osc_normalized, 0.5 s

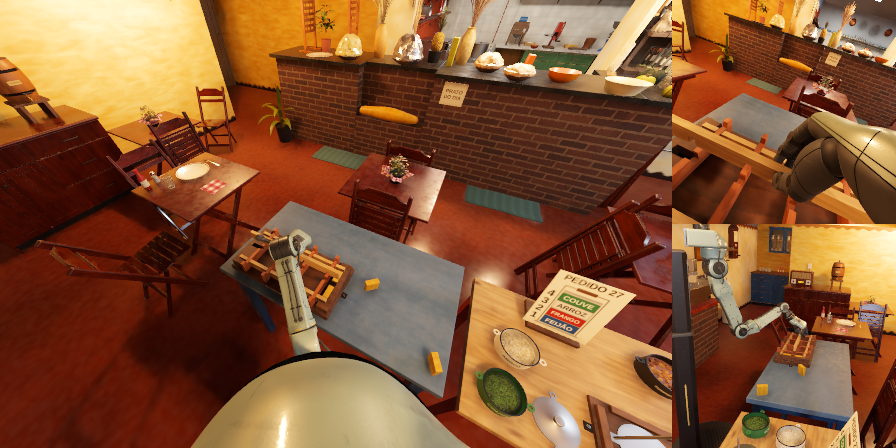R 693 101 142, 19 26 -95, 82 -58 0, 8, tips 20 42 148, 31 70 150, 8 70 150, -14 51 67. Base. Head -7 46. Camera 110 -9 887, 69 -8 -72, -12 -99 0

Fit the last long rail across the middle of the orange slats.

[-0.026, 0.074, -0.115, 0.000, 0.000, 0.000, 1.00, 0.000, 0.000, 0.000, 0.000, 0.000, 0.000, 0.000, 0.000, 0.000, 0.000, 0.000, 0.000, 0.000, 0.000, 0.000, 0.000, 0.000]
